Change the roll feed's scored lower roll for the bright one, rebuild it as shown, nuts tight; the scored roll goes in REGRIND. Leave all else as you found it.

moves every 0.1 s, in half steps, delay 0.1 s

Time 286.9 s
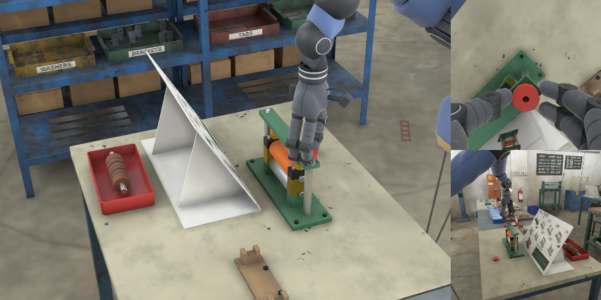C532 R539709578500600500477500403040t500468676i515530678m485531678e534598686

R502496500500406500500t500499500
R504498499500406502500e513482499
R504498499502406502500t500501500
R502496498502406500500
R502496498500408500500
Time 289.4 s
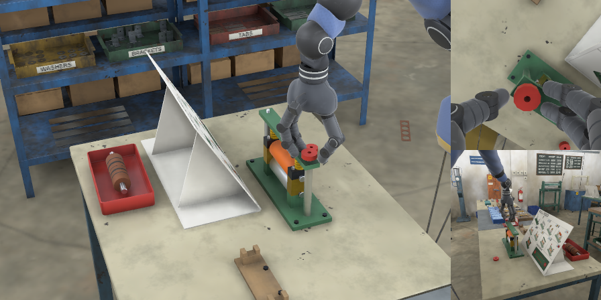C532 R539709578499600500407499537042t500467676i515531678m485531678e560571678

R502498500500402500500
R504496499500414500500
R504496501500452500500
hold
hold
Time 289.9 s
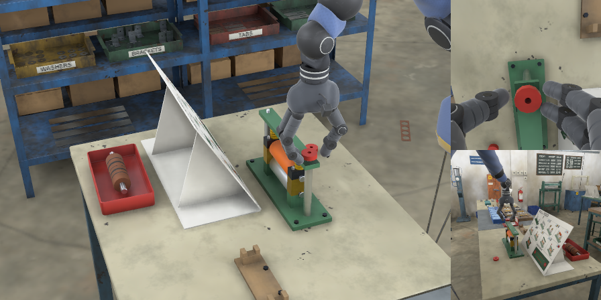C532 R539709578500600500402500479042t500467676i515531678m485531678e565567676

R502498498
Rt500505500i500494500m500495500
R502498498t500511500i500488500m500489500e490506500
Rt500511500m500489500e485510503
Rt500505499i500497499m500496499
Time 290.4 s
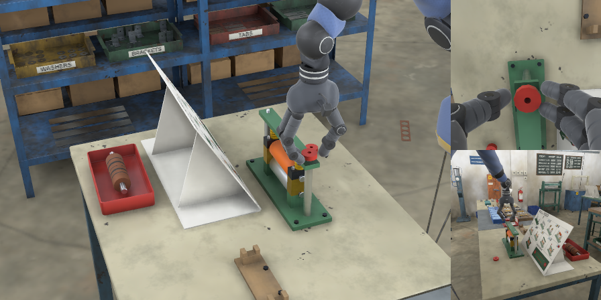C532 R539709578500600500402500480028t500474677i515523678m485525678e564568676

Rt500513494i500492496m500490496
Rt500524489i500484493m500482493
R502498498500512502500t500528486i500481492m500478491
R502496498500548502500t500529487i500480492m500477491
R502496500500582500500i500480493
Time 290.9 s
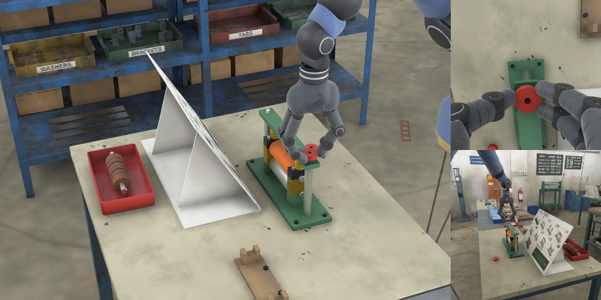C532 R539709578499600500400499496024t500476675i515521677m485524677e563569677

R500496500500596498500m500476491
R502496500500598500500
R503496503500596500500e471524512
R503496503500596500500
R503496503500598500500
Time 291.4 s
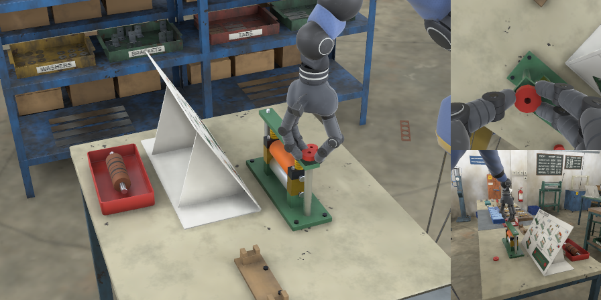C532 R538709578499600500429499570024t500476675i515521677m485524677e554576680

R503496503500598500500e473524510
R505496503500596500500
R508496502500596500500
R506496501500596500500e475524509
R508496502500598500500
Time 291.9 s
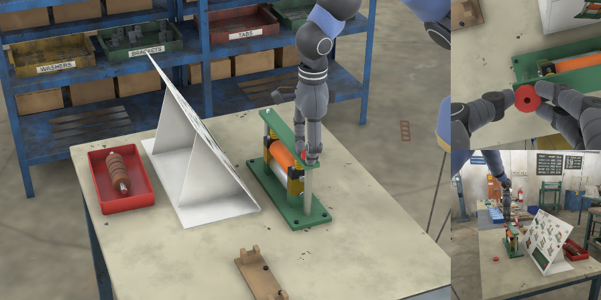C532 R538709578499600500523500597024t500475676i515520677m485523677e547582683

R508496502500598500500e476524507
R508496500498596500500e476524507
R508496500498596500500e476524505
R508496500500596500500e477526503
R507496497500596500500i500483493m500478492e479526501
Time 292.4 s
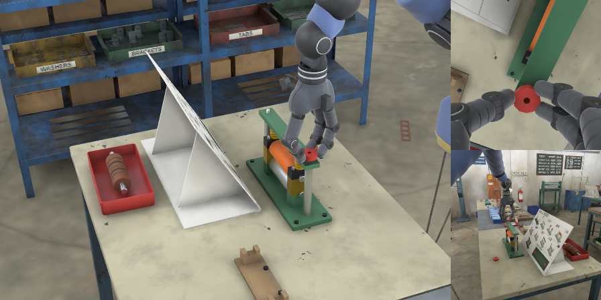C532 R538709578499600500588501548024t500475676i515520677m485523677e542588685

R507496497498596500500
R507496497498596500500e479524503
R505496495500598500500
R505496495500598500500e482522500
R505496495498596500500
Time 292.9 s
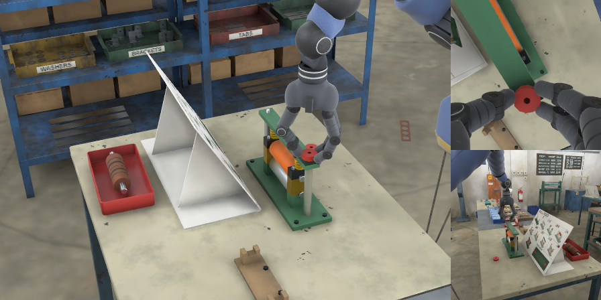C532 R538710579499600501587501451024t500475676i515520677m485523677e537594686

R505496495498596500500e483522502
R503496495500596500500
R503496495500598500500
R501496494498598500500e485522503
R501494496498596500500
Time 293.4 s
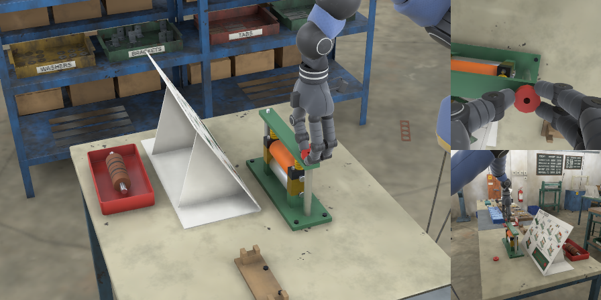C532 R539710578500600500513500401024t500475676i515520677m485523678e533599686

R501496496500596500500
R499496496500598500500e488518499
R499494496500598502500
R498496498500578502500
R498496498498540500500
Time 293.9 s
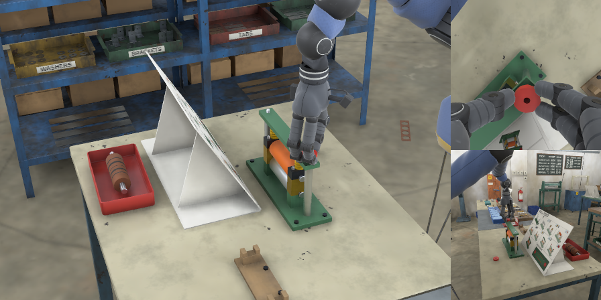C532 R539710578499600501437500422024t500475676i515520677m485523678e529604685

hold
hold
R498494500t500524490i500486495m500482493e508486500
R498492500t500509497i500495498m500493498e515476499
Rt500499500i500501500m500501500e516476500
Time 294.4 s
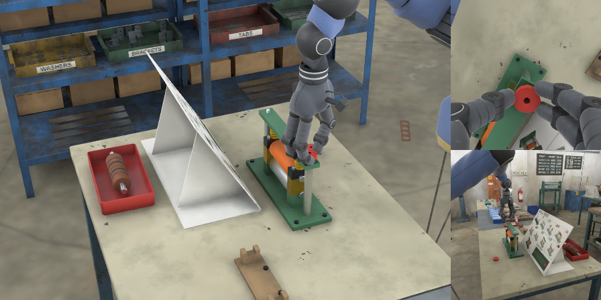C532 R539710578500600500429500430024t500475676i515520677m485523678e530602686

R500492500500492502500t500498500i500502500m500502500
R500492500500458502500t500498500i500503500m500503500e514480501
R502496500502422500500t500498500i500504500m500504500e515478499
R504496499502406500500t500495500i500508500m500506500
R505498497500402500500t500496500i500508500e513484499
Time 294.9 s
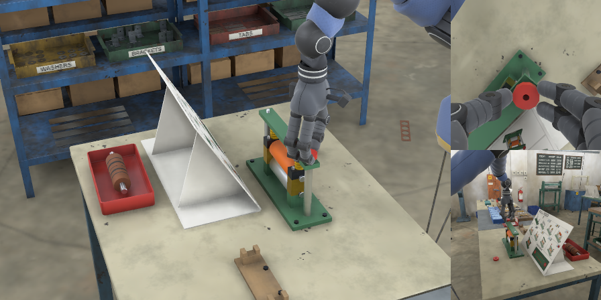C532 R538709578499600500462500408033t500470676i515525677m485527678e534597686

R502498498500402500500i500506501
R504496499500402500500i500502501m500502500e515482499
R504498499500406500500
R502498498502412502500e502498498
R502498500502414502500
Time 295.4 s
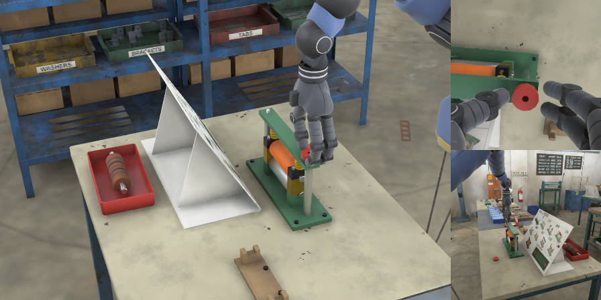C532 R539709578499600500557501418042t500467676i515531678m485531678e538592685

R502498498500410500500
R502496498500406500500e513484499
R502496498500404500500
R504498499502404500500e517480496
R504500499502404502500
